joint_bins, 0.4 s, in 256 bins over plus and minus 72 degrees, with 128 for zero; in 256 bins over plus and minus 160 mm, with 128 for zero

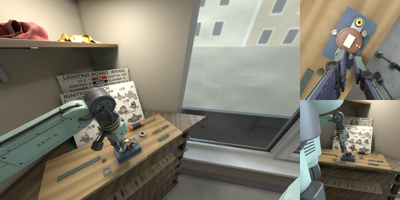R joints -60 100 58 131 -116 -97 -24, 551 -76 103, 10 -14 -98, -81 -59 1, 12. Torso joints 585. Base. Camera 236 -44 483, 77 -43 -47, -48 -87 0

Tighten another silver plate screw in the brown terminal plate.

128 143 132 131 128 134 60 26 129 128 128 128
